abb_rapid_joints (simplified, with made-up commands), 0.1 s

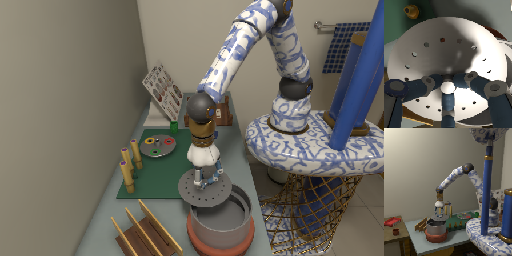R joints -38 30 4 104 -2 46 -85, 402 304 192, -1 1 -100, -61 79 1, 16, tips 0 -16 145, 14 8 146, -14 8 146. Torso joints 570. Camera 396 782 692, 6 -84 -54, -100 -4 -5
MoveAbsJ [-37.9,30.3,4.2,103.9,-1.8,46.3,-84.9], v10, fine, tool0;
g_MoveTo 16.0;
Set_thumb [0.0,-16.4,145.1];
Set_index [13.8,7.7,145.6];
Set_middle [-13.6,8.0,145.6];
Set_torso [570.1];

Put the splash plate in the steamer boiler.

MoveAbsJ [-43.0,30.9,4.7,103.5,-2.5,45.7,-78.8], v300, fine, tool0;
g_MoveTo 26.2;
Set_thumb [0.0,11.8,126.7];
Set_index [-22.1,-13.2,113.7];
Set_middle [22.2,-13.1,113.7];
